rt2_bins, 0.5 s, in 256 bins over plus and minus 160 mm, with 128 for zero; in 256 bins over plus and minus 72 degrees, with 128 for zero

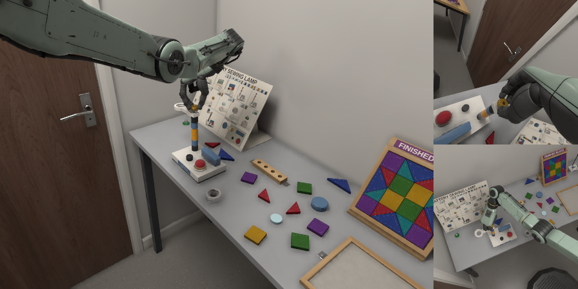R 727 106 234, 0 0 -100, -27 96 0, 17, tips 20 36 149, 32 72 150, 8 72 149, -14 52 67. Base. Camera -82 -475 704, 72 43 -54, 52 -85 2

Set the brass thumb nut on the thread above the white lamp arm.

0 128 128 119 128 127 128 250 128 128 128 128 128 128 128 128 128 128 128 128 128 128 128
